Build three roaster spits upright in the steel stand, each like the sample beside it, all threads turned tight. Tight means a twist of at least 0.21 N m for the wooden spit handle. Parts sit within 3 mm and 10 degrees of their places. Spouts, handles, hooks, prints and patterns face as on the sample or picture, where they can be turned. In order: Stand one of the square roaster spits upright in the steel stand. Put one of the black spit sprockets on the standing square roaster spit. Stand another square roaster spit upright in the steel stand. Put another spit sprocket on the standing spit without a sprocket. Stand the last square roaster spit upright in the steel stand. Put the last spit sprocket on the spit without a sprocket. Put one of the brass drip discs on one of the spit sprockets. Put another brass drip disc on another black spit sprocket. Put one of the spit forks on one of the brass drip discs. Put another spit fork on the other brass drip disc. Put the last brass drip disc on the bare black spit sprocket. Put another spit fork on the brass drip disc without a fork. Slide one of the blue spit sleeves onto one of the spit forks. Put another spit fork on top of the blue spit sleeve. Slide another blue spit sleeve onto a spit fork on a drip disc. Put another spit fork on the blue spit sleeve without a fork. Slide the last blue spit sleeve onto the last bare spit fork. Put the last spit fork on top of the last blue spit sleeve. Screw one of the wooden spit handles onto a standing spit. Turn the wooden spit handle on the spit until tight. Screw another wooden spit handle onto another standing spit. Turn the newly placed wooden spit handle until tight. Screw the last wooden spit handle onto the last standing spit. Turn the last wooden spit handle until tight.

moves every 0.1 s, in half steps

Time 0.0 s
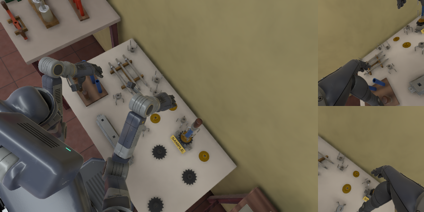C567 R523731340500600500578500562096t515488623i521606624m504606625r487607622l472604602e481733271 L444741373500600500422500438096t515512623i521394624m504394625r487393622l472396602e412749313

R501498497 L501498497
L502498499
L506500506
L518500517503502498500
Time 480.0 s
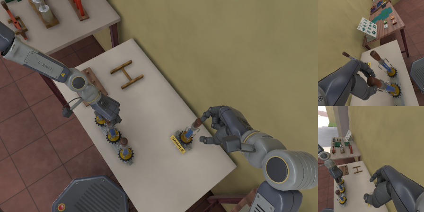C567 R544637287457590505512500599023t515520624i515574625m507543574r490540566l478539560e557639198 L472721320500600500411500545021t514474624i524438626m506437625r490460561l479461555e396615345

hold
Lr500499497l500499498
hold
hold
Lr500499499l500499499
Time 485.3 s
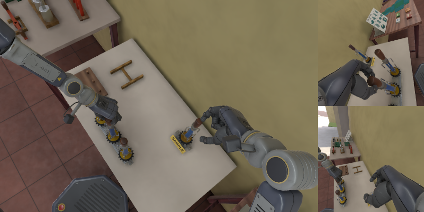C567 R544637287457590505512500599023t515520624i515574625m507543574r490540566l478539560e557639198 L472720320500600500403500525022t515473624i524436625m506436625r490460560l479460555e400610344

L497498499500488500500t502483495r500499497l500500498
L497498499500482500500
L497498499500484500500r500499498l500499498
L497498499500486500500
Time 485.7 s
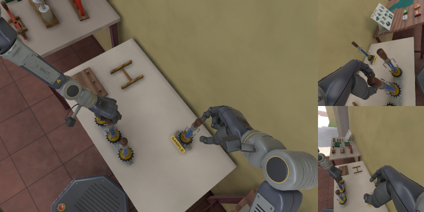C567 R544637287457590505512500599023t515520624i515574625m507543574r490540566l478539560e557639198 L471720320500600500401500515022t515473624i524435625m506435625r490459558l479460553e403607344

L497498499500490500500r500499498l500499499
hold
hold
Lr499499499l500499499
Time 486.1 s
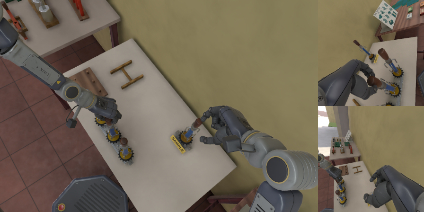C567 R544637287457590505512500599023t515520624i515574625m507543574r490540566l478539560e557639198 L472720320500600500401500511022t515473624i524435626m506435625r490458556l478459552e404606344

hold
Le486512502
hold
Le486514502
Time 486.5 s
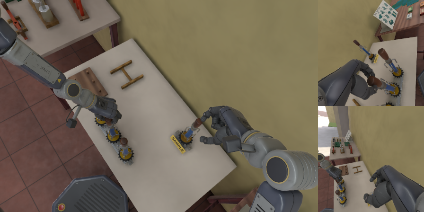C567 R544637287457590505512500599023t515520624i515574625m507543574r490540566l478539560e557640198 L471720320500600500401500511022t515473624i524435626m506435625r490457555l478458551e402608344

hold
Le488512502
hold
Le490510501
